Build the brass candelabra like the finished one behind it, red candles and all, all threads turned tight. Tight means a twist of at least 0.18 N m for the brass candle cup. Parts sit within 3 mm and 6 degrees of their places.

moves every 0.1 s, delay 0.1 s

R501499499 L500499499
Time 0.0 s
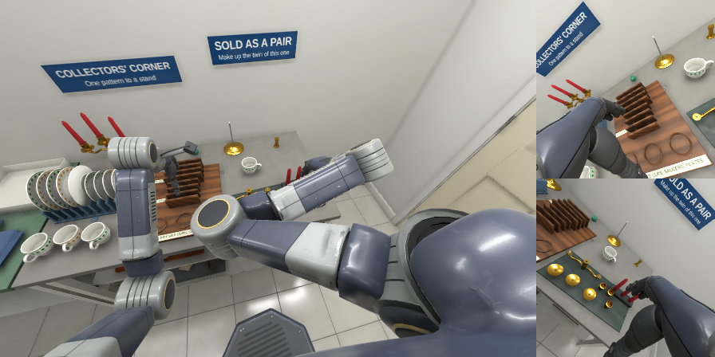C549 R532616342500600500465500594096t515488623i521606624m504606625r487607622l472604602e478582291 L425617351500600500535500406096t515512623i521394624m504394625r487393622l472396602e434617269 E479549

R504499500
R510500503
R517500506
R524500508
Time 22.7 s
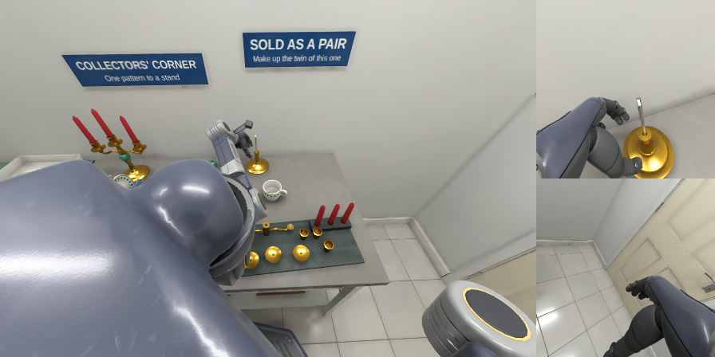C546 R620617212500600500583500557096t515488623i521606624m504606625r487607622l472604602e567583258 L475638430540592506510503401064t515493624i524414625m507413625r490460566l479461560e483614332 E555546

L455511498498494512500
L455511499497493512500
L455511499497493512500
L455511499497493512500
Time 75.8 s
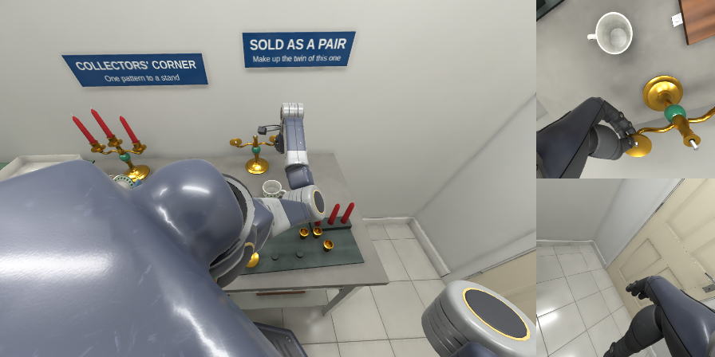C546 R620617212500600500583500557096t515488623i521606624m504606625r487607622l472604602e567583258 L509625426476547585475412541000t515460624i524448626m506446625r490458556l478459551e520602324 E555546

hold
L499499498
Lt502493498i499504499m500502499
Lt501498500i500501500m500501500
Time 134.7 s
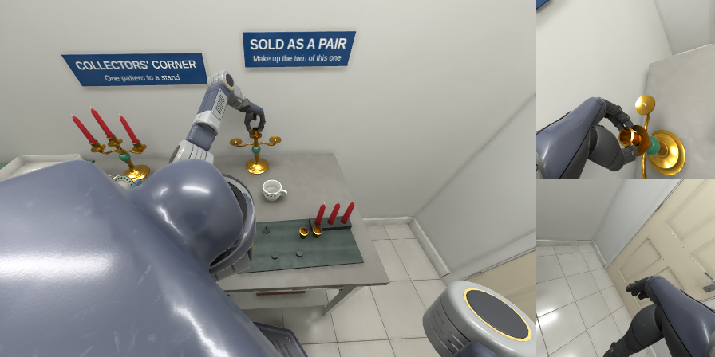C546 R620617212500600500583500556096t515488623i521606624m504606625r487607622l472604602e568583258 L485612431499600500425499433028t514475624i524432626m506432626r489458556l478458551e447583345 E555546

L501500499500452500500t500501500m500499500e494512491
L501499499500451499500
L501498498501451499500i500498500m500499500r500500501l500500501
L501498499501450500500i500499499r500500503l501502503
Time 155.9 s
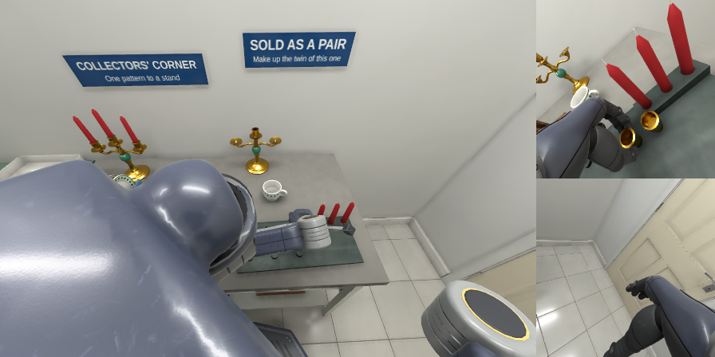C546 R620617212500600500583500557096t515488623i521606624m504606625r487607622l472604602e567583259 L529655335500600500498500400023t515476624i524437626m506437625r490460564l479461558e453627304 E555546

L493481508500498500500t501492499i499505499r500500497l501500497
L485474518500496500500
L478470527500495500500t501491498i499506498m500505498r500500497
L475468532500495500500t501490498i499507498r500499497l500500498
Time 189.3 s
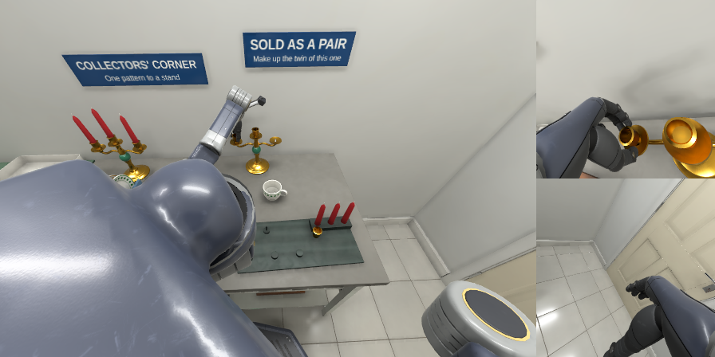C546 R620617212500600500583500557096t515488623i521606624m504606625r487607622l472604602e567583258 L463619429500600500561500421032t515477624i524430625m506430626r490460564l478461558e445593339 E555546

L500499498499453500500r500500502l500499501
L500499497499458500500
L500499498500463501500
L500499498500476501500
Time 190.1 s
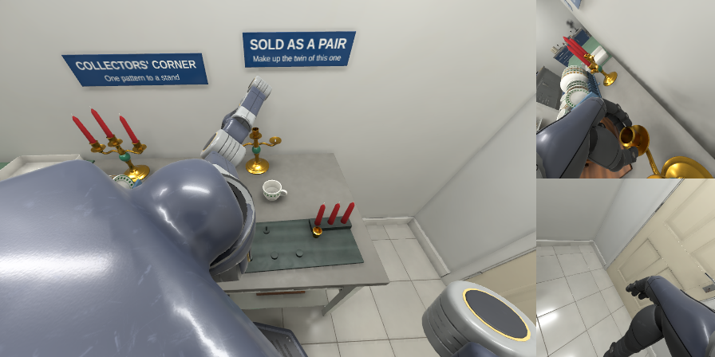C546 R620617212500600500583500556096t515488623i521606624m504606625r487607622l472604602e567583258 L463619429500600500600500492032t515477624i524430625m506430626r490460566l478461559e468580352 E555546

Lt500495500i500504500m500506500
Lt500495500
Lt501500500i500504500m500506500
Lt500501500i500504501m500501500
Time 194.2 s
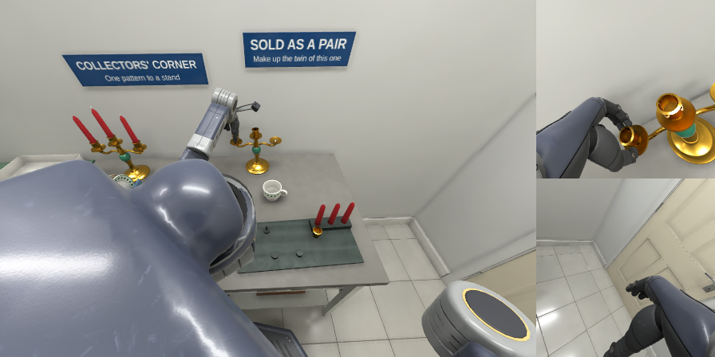C546 R621617212500600500583500557096t515488623i521606624m504606625r487607622l472604602e567583258 L463619429500600500525500403032t514477625i524430625m507429625r490459560l478460554e440594335 E555546

L500499499500450500500l500500503
L500498499500451500500
L500498498500455500500r500500502l500500502
L500499497500460500500
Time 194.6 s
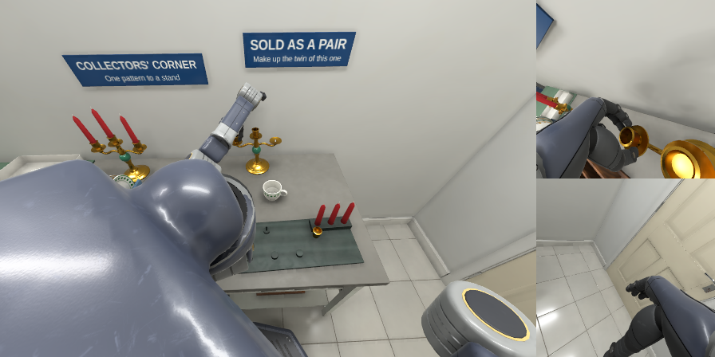C546 R620617212500600500583500557096t515488623i521606624m504606625r487607622l472604602e567583258 L463619430500600500584500446033t515477625i524429625m507429625r490461564l478461558e453589345 E555546

L500499498500466500500
L500499498499480501500r500499501
hold
L499499498500499500500
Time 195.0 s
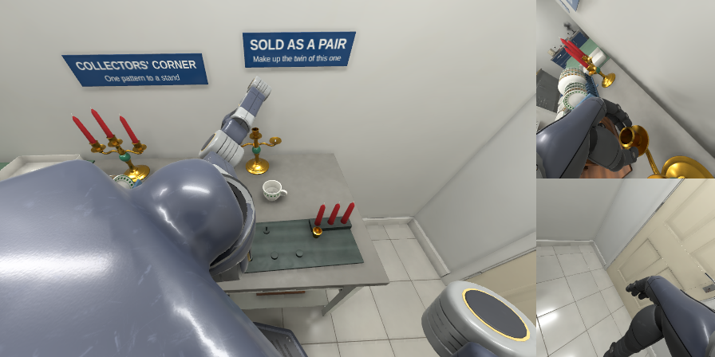C546 R620617212500600500583500557096t515488623i521606624m504606625r487607622l472604602e567583258 L463619429500600500600500491033t515477625i524429625m507429625r490460565l478461560e467579352 E555546

hold
hold
Lt500494500i500505500m500504500
hold
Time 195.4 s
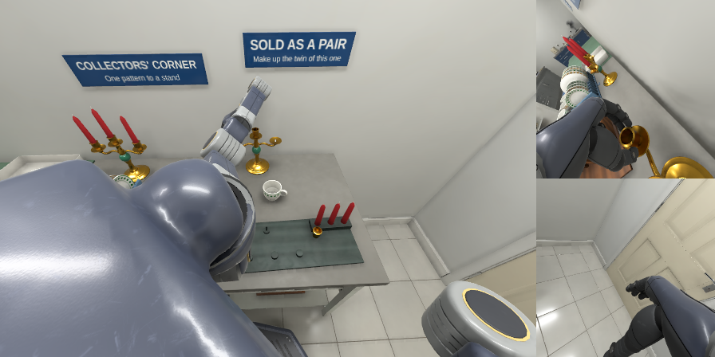C546 R620617212500600500583500556096t515488623i521606624m504606625r487607622l472604602e567583258 L463619429500600500600500492033t515477625i524429625m507429625r490460566l478460560e468579352 E555546

Lt500494500m500504500
Lt500500499i500505500m500505500
Li500501500
Lm500505501
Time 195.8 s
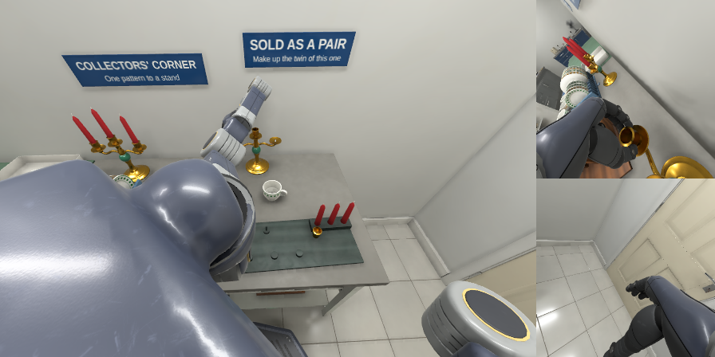C546 R620617212500600500583500557096t515488623i521606624m504606625r487607622l472604602e567583258 L463619429500600500600500492025t515473625i524434626m507434625r490460566l478460560e468579352 E555546

Lt500494499i500502499m500500499
Lt501489498i499504499m500501499r500500498l501500498
L500498498500504500500t501490499m500500499r500500497
L500498498500518500500m499502499l501500497e478513492
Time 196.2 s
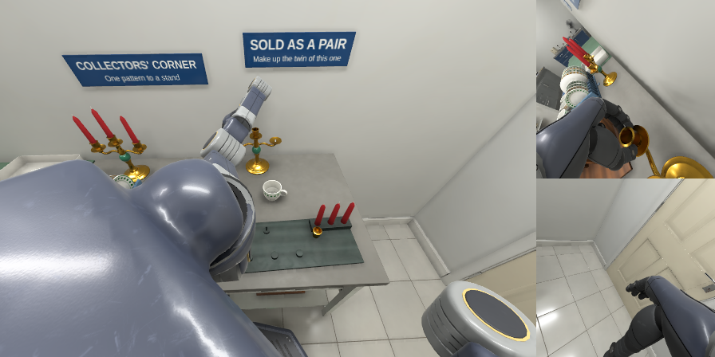C546 R620617212500600500583500556096t515488623i521606624m504606625r487607622l472604602e567583258 L463619429500600500600500491023t515473624i524434625m507435625r490460565l479460559e468579352 E555546

L499499498500532500500i500505499m499503499r500500497
L499499498500541499500t500492498m500504498r500500497l500500498
L499499498500545499500t500491498i500506499l500500498
L500499498500547500500t499490497i499506498r500500497l500500498e464518476
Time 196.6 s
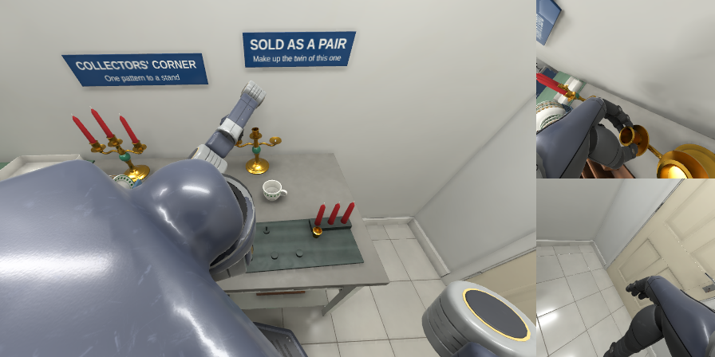C546 R620617212500600500583500556096t515488623i521606624m504606625r487607622l472604602e567583258 L463619429500600500583500444023t516472625i524434626m506435625r490460561l479460556e455587346 E555546

L500499498500549500500t499489497i499507498m500504499l500499498
L500499498500549499500r500499497l500499498
L500498499500549499500l500499498e479504483
L500499499500549499500m500505498l500499498
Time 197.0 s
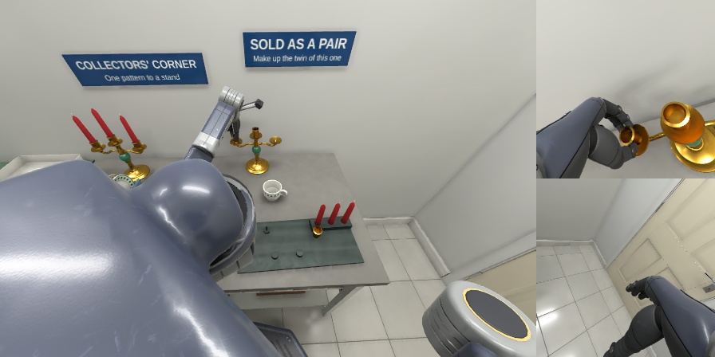C546 R620617212500600500583500557096t515488623i521606624m504606625r487607622l472604602e568583258 L463619429499600499525499403022t516471624i524434626m506435625r491459558l479459553e441594336 E555546

L500499498500548499500t498490497r499499498l500499498
L501498498501536499500
L502498498501517499500t495491498i498509498
Lm500503499r500498499
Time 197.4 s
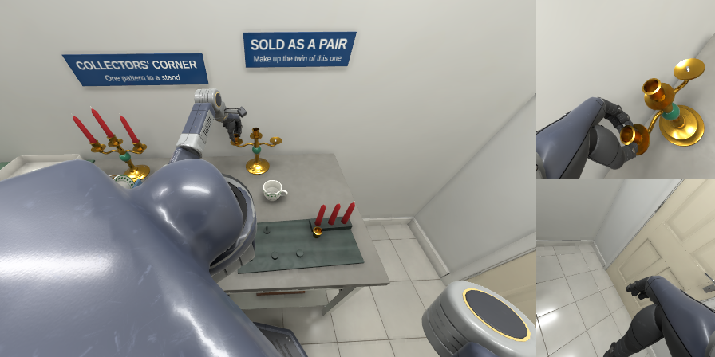C546 R621617212500600500582500557096t515488623i521606624m504606625r487607622l472604602e568583258 L463619429499600500467500406022t517471624i524433626m506436625r490458556l478458551e437593333 E555546

hold
hold
Lt499495499i500504499m500502499r500501500
Lt501500500i500499500m500501500
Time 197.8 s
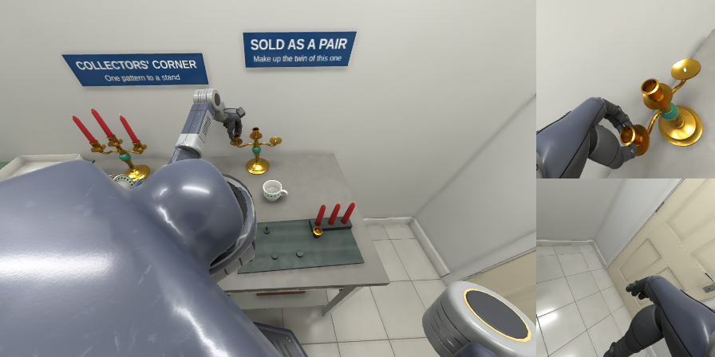C546 R621617212500600500582500557096t515488623i521606624m504606625r487607622l472604602e568583258 L463619429499600501466500406022t515471624i523433626m506435625r490457556l478458551e437593333 E555546

L502499498499490500500t501501500i500498500m500499500
L501499498499474500500t501503500i500497500m500498500e501502500
L501499498500465499500t501504500i500496500m500497500
L500499499500462499500i500497500
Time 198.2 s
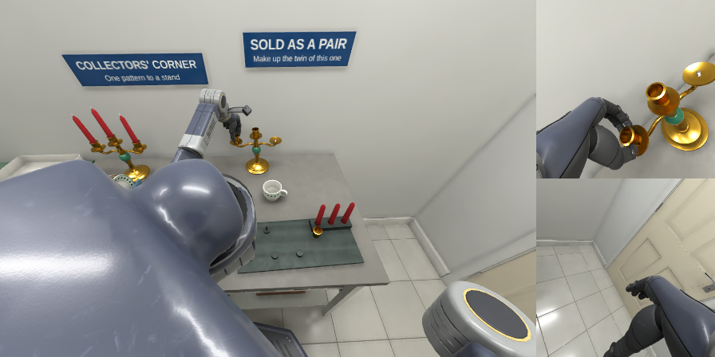C546 R621617212500600500583500557096t515488623i521606624m504606625r487607622l472604602e568583258 L463619429499600500489500401027t515474625i523431626m506432625r490458556l478458551e437593333 E555546

L500499499500472500500m500499499
L500499499500487501500r500501502l500501501
Lt499500500i500501500m500499500l500502504
L500499499500500500500r500501506l500501503
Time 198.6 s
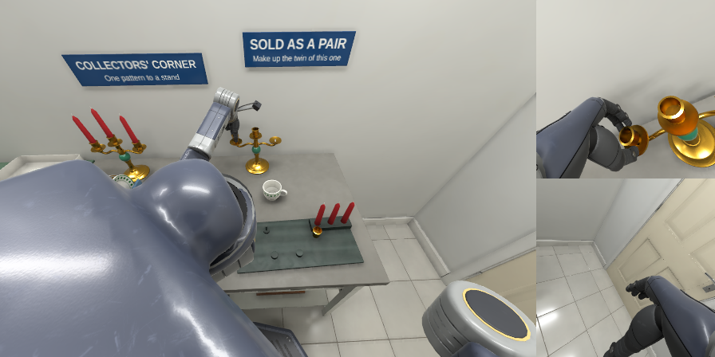C546 R620617212500600500583500556096t515488623i521606624m504606625r487607622l472604602e567583258 L463619429499600500522500403032t516476625i523428626m506431624r490459557l478459552e439594335 E555546

Lt499498500i500503500m501499501r500501509l501501505
L500499499t500494500i500507500m501504501l501501506
hold
L499499500t500495500i500507500m500505500
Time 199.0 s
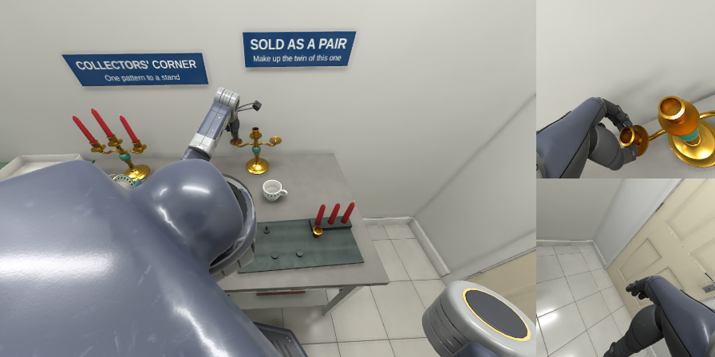C546 R620617212500600500583500556096t515488623i521606624m504606625r487607622l472604602e567583258 L463619429500600500522500402026t515474625i523432626m507432626r490460566l479461558e440594335 E555546

Lt500500499i500502499m500506499
Lm500506499
Lt500496499i500505499m500501499
L500500498t501486497i499509498m499504498r500500498l500500498
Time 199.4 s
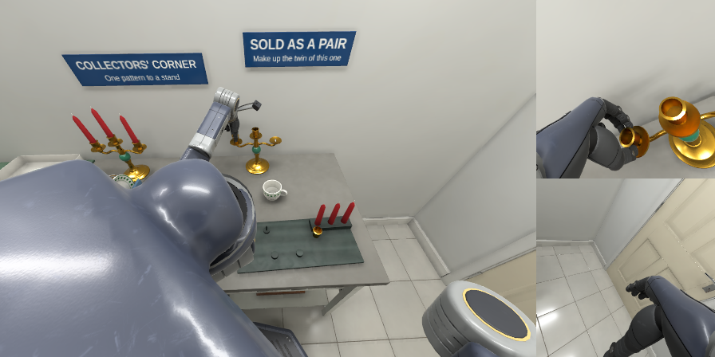C546 R620617212500600500583500557096t515488623i521606624m504606625r487607622l472604602e567583258 L463619430500600500522500402025t515475624i524434626m507436626r490460566l479461560e440594335 E555546

L500502498t502479495i499511497m499506497r500500497
L500503498500506500500m499507497l501500497
L499503498500514500500t502480494i498511497m500508497r500500497l501499497e494499496
L499503499500519500500t502479494i498512497m500509497r500500497
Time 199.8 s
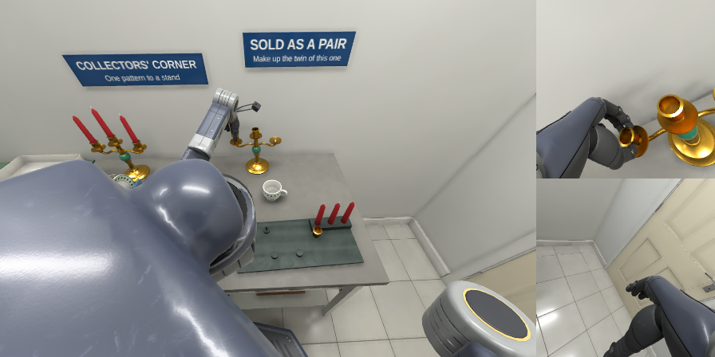C546 R620617212500600500583500556096t515488623i521606624m504606625r487607622l472604602e567583258 L463619430500600500516500401021t515472624i524436626m506436625r490460564l479461557e439594335 E555546

L499502499500521500500t501477493i498514496m500510497r500500497l500500498
L500502499500522500500t500476492m500509496r500500497l500500498
L501502499499522500500t498476492l500500498
L501502498499522500500t495476492m500508497r500499497l500499498
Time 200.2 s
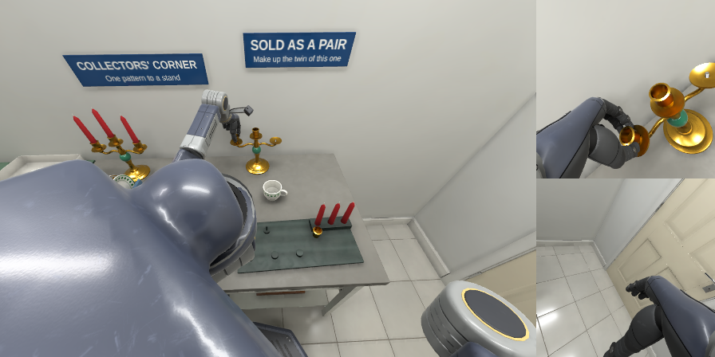C546 R621617212500600500583500557096t515488623i521606624m504606625r487607622l472604602e567583259 L463620430499600500485500401020t520472624i524435626m505438624r490460560l479460554e437594334 E555546

L501502498500522500500
L501502498500517499500t492477492i497515495r500499498l500499498
L501502498500509499500
Lt491477492m501507497r499499498
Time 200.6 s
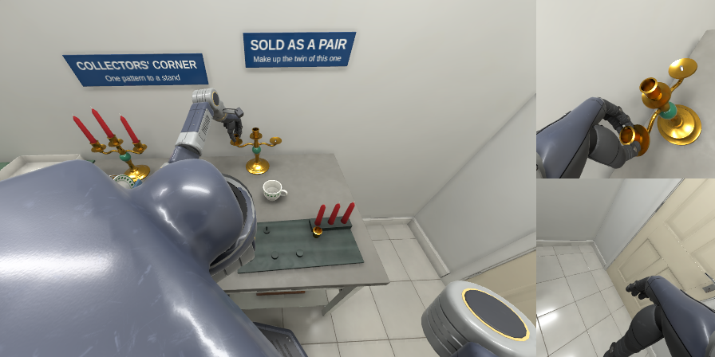C546 R621617212500600500582500557096t515488623i521606624m504606625r487607622l472604602e567583258 L463620430500600500461500408019t521471624i524435626m505439624r490459558l479459552e437592335 E555546

hold
Lt493478493m501506497l500499499
L502500498t495489497i499507498m501503499
L502498498t500501500i500499500m499500500r501500501l500500501
L502497498t500502500i500498500m500498500l500501501
L501498498500501500500t500503500i500497500m500497500
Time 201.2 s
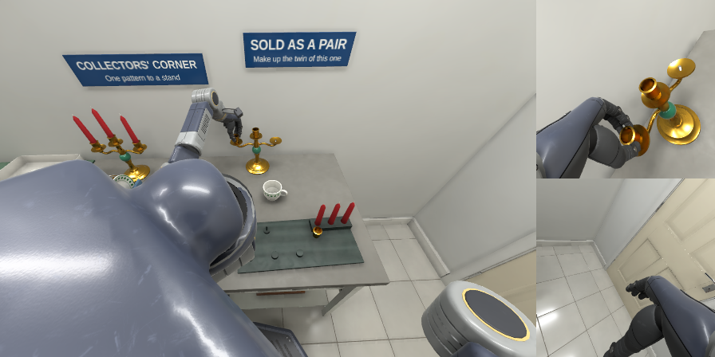C546 R621617212500600500583500557096t515488623i521606624m504606625r487607622l472604602e568583258 L463620430500600500460500408021t522472624i523434626m505438625r490458556l478458551e437592334 E555546

Lt499503500i500496500m500496500
L500498498t497508500i500491500m500490500r500501502l501500502
Lt496506500i500494499m501489500r499501504l500500502
Lt495504500m502493500l501502505
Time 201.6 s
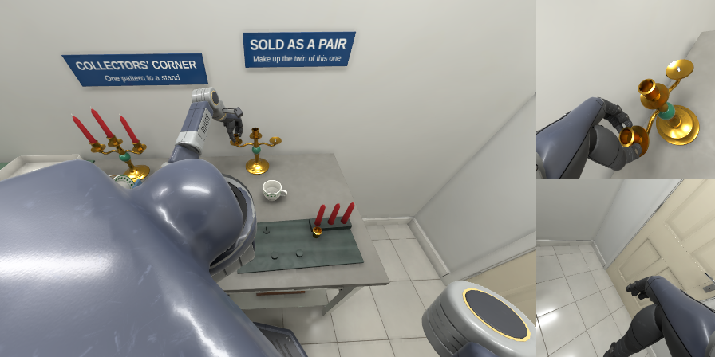C546 R621617212500600500582500557096t515488623i521606624m504606625r487607622l472604602e567583258 L463619430500600500459500409030t521476625i523429626m504433625r491459558l478459552e437592334 E555546

Lt496501500l500501504
L499499499r500500502l500500503
Lr500500502l500500502
Lt499500500r500500502
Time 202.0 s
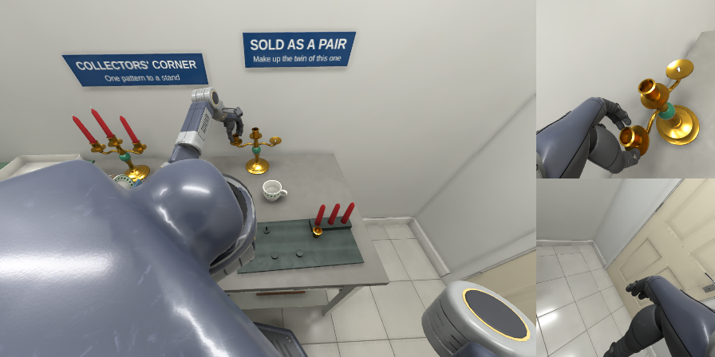C546 R620617212500600500583500556096t515488623i521606624m504606625r487607622l472604602e567583258 L463619430500600500459500409040t516481625i523425625m506426625r490460562l478460557e437592335 E555546

Li500501500r500500502
Lr500500502l501500501
L499496498r500500502
L499487498r500500502l501500501
L502476496e495488503
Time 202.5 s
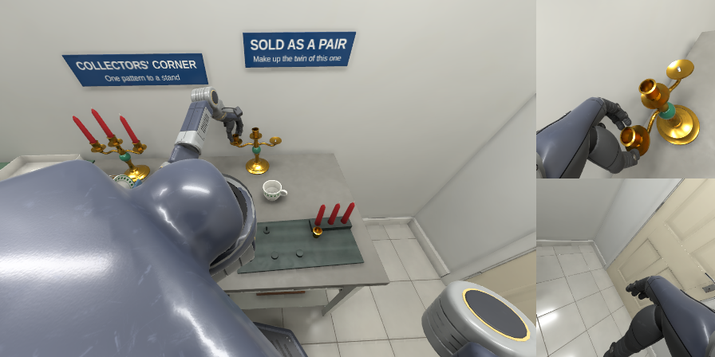C546 R620617212500600500583500557096t515488623i521606624m504606625r487607622l472604602e567583258 L463618430500600500459500409040t515481625i523426625m506426625r490460565l479461559e437592335 E555546

L510468486500501500500
L518468475500502500500
L526478466500502500500
L532491460
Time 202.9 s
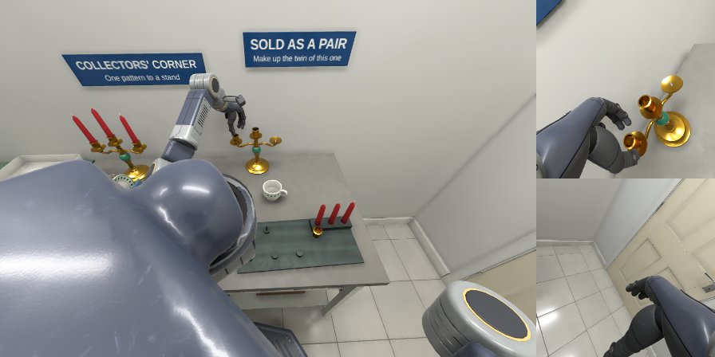C546 R621617212500600500583500556096t515488623i521606624m504606625r487607622l472604602e568583258 L468606423500600501458500409040t515481625i523426625m506426625r490460566l479461559e434588334 E555546

L535500458500501500500e498516488
L536504458e499515488
L536506459e502516490
L536507459e506516493
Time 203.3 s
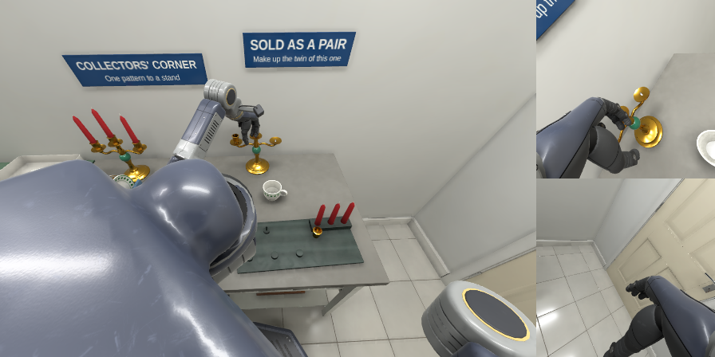C546 R621617212500600500583500556096t515488623i521606624m504606625r487607622l472604602e567583258 L483606405499600501457501410040t515481625i523426625m506426625r490460566l479461559e433595329 E555546

L536508459e507515494
L536509459e509514496
L536509459e511514497
L536509460e513512499
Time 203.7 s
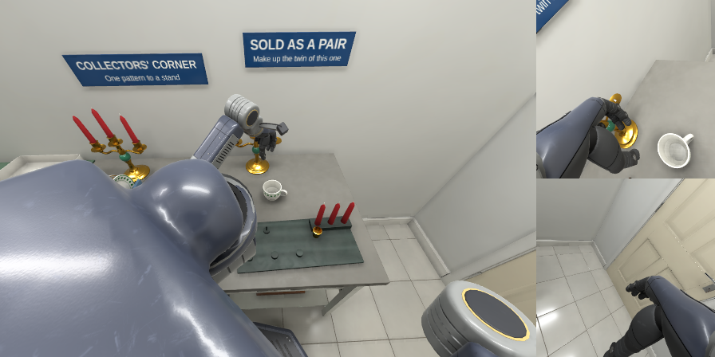C546 R620617212500600500583500557096t515488623i521606624m504606625r487607622l472604602e567583258 L499610388499600501457501410040t515481625i523426625m506426625r490460566l479461559e435602326 E555546

L536510460e514511501
L536510460e516510504
L536510460e519509506
L537510461e522508508
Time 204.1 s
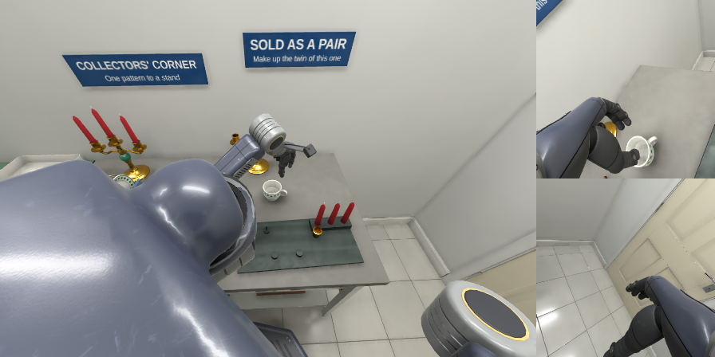C546 R620617212500600500583500557096t515488623i521606624m504606625r487607622l472604602e567583258 L515615370500600501457500410040t515481625i523426625m506426625r490460566l479461559e441607326 E555546

L537511462e525507510
L537511463e528506511
L538511464499501500500e532505511
L537511468e533503510
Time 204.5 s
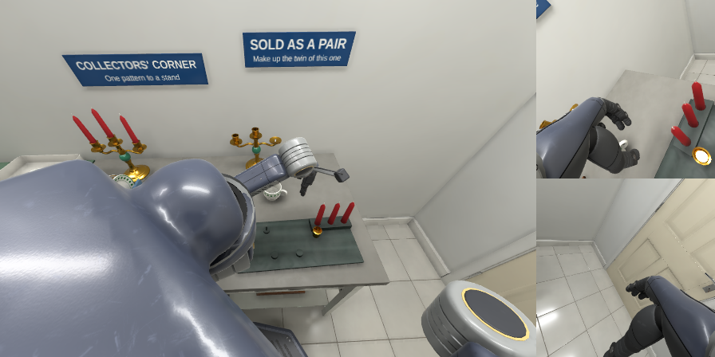C546 R620617212500600500583500556096t515488623i521606624m504606625r487607622l472604602e567583258 L531620354500600500457500410040t515481625i523426625m506426625r490460566l479461559e452611329 E555546

L530510476500501500500e527502508
L520507485
L509504493
L502501497
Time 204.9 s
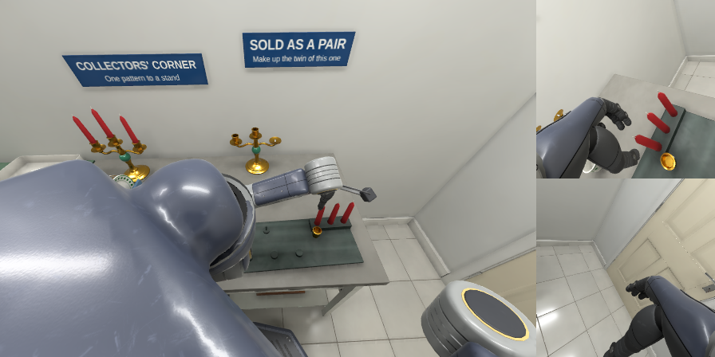C546 R620617212500600500582500557096t515488623i521606624m504606625r487607622l472604602e567583258 L542624345499600500456500410040t515481625i523426625m506426625r490460566l479461559e463612333 E555546

hold
hold
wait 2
L500499500
hold
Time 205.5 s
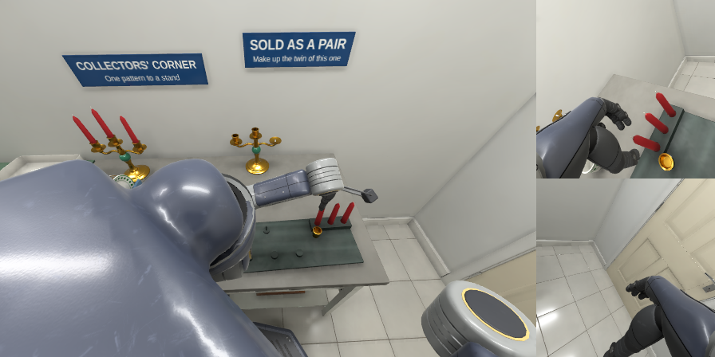C546 R620617212500600500583500556096t515488623i521606624m504606625r487607622l472604602e567583258 L543624345500600500456500410040t515481625i523426625m506426625r490460566l479461559e464612333 E555546

hold
L500501499
L500508499
L500516500
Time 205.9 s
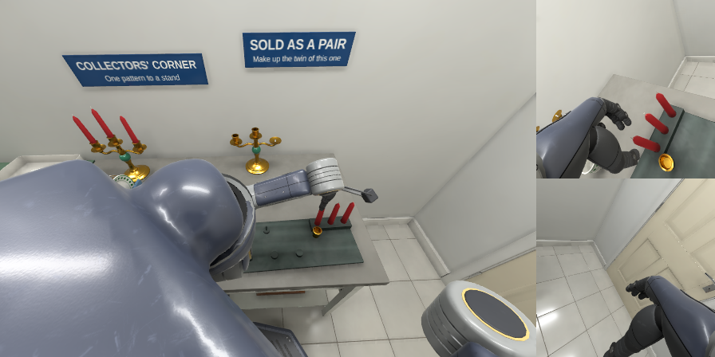C546 R620617212500600500583500557096t515488623i521606624m504606625r487607622l472604602e567583258 L543625345500600500456500410040t515481625i523426625m506426625r490460566l479461559e464612333 E555546

L500519500
L500519499
L500518499e493505492
L499515499
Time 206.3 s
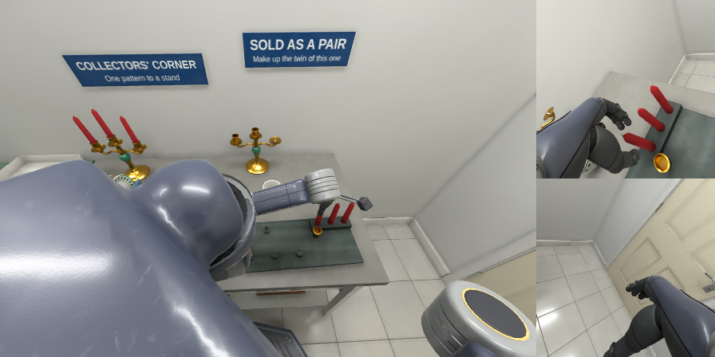C546 R620617212500600500583500557096t515488623i521606624m504606625r487607622l472604602e567583258 L543633345500600500456500410040t515481625i523426625m506426625r490460566l479461559e461616328 E555546

L499509499
hold
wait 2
Lt500494500i500505500m500504500
hold
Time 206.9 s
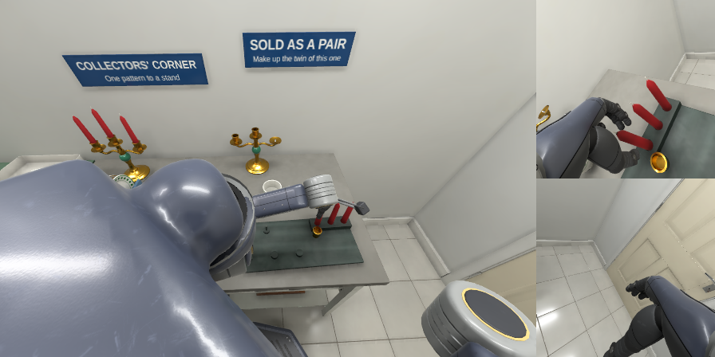C546 R620617212500600500583500557096t515488623i521606624m504606625r487607622l472604602e567583258 L543636346500600500456500410040t515481625i523426625m506426625r490460566l479461559e459617326 E555546

Li500505500m500504501
Lt500495500i500505500m500504500
Lt500495500i500505500m500504500
Li500505500m500505500
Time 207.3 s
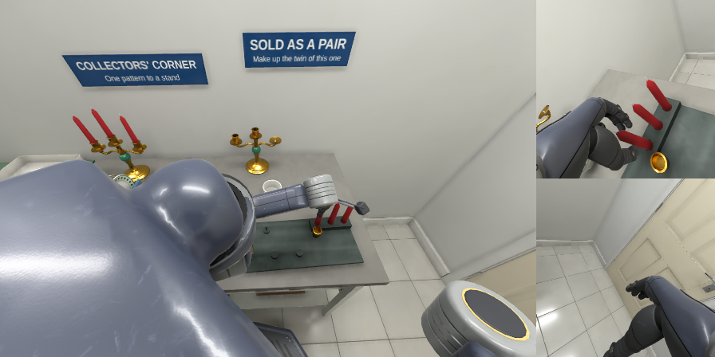C546 R620617212500600500583500557096t515488623i521606624m504606625r487607622l472604602e567583258 L543636346500600500456500410028t515475625i523432625m506430625r490460566l479461559e459617326 E555546

Lt500495500i500505500m500505500
Lt500496500i500505500m500505500
Lt500496500i500505500m500505500
Lt500495500i500505500m500505500
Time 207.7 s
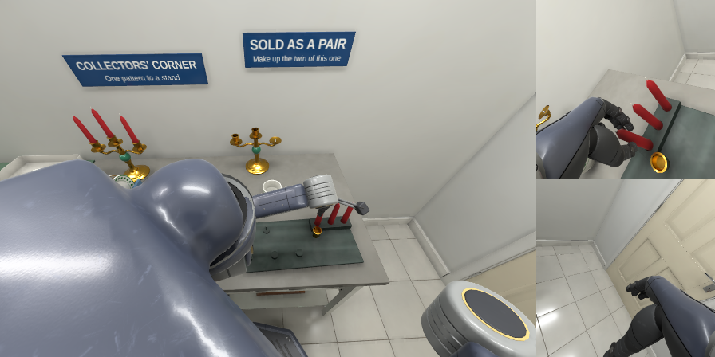C546 R620617212500600500583500557096t515488623i521606624m504606625r487607622l472604602e567583258 L543636346500600500456500410016t515469625i524438625m506436625r490460566l479461559e459617326 E555546

Lt499500500i500501500m500505500
Lm500505500
Lt500500499m500505500
Lt501494498i500503499m500501499
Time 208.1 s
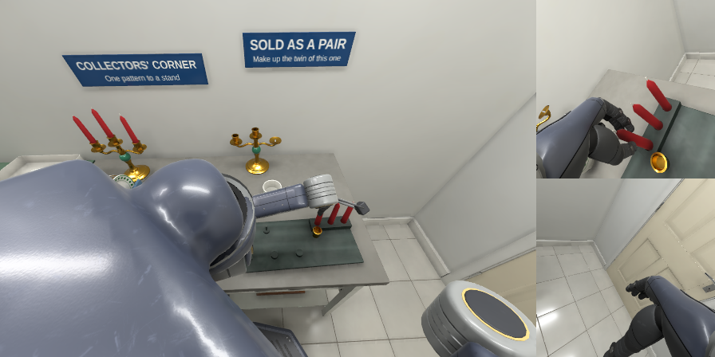C546 R620617212500600500583500557096t515488623i521606624m504606625r487607622l472604602e567583258 L543636346500600500456500410013t515469625i524440626m506442626r490460566l479461559e459617326 E555546

Lt501489497i499505498m500501498r500500499l500500499
Lt501486497i499506499m500502498r500500497l500500497
L500494499t501490498i499505499
L500484499t501491498r500500497
